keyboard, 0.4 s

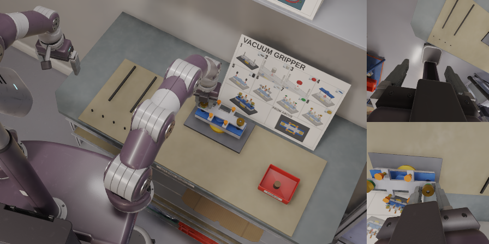R 122 1513 881, 0 100 -1, -97 0 25, 37. L -348 1257 858, 0 100 0, 97 0 -25, 94. Base. Camera 1627, 3 88 47, 100 -3 0

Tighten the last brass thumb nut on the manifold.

R> w1 q8 x1
